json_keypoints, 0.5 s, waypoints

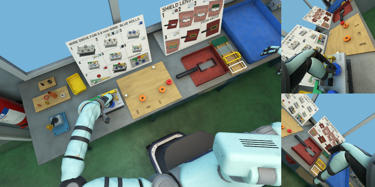R 320 -393 347, 0 0 -100, 100 0 0, 81, tips 13 -10 103, 18 89 104, 3 89 105. L 512 294 105, -1 1 -100, -64 76 1, 9, tips 14 -25 104, 13 -56 105, 6 -38 53. Base. Camera 243 240 966, 28 -13 -95, -42 -91 0
{"right": {"points": [319.9, -392.6, 467.1, 269.7, -392.7, 347.0, 370.3, -392.5, 347.2], "thumb": [12.6, -10.3, 103.3], "index": [17.8, 89.0, 104.3], "middle": [3.4, 89.5, 105.3]}, "left": {"points": [512.9, 292.8, 224.7, 502.5, 305.2, 104.9, 521.5, 282.7, 104.6], "thumb": [13.5, -24.7, 103.9], "index": [12.6, -55.7, 105.1], "middle": [5.6, -37.9, 52.8]}, "base": [0.0, 0.0, 0.000]}

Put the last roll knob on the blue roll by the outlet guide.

{"right": {"points": [321.0, -392.4, 466.8, 270.7, -392.5, 346.7, 371.3, -392.4, 346.8]}, "left": {"points": [513.8, 294.0, 224.1, 514.8, 303.0, 104.1, 512.1, 283.2, 104.2], "thumb": [13.4, -27.2, 103.1], "index": [12.6, -52.3, 104.1], "middle": [5.6, -37.9, 52.7]}, "base": [0.0, 0.1, 0.000]}
